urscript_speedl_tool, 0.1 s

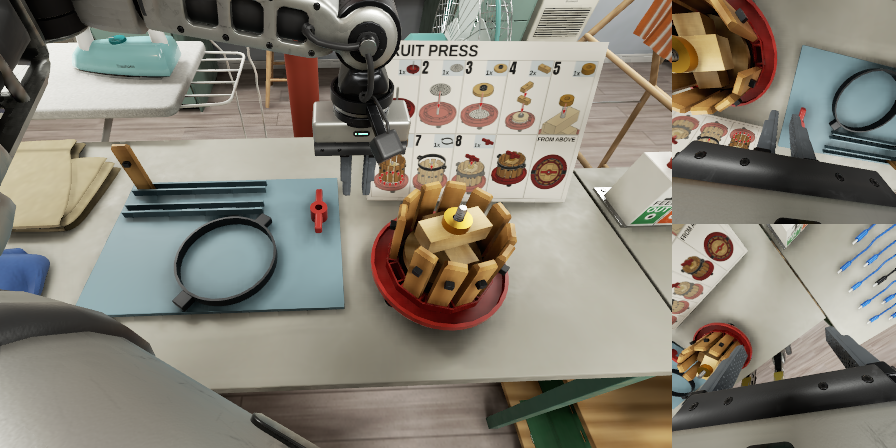R 472 220 276, 0 100 0, 90 0 -43, 110. L 30 336 338, 1 100 0, -100 1 -2, 17. Base. Head 26 52. Camera 521, 0 78 62, 100 0 0

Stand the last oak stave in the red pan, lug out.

speedl(in_tool([0.000, 0.000, 0.000, 0.00, 0.00, 0.00]), a=5) # right
rq_move(0) # right
speedl(in_tool([-0.142, 0.251, 0.014, -0.04, -0.05, -0.92]), a=5) # left
rq_move(200) # left
set_base([0.000, 0.000, 0.00])
set_head([0.00, 0.00])
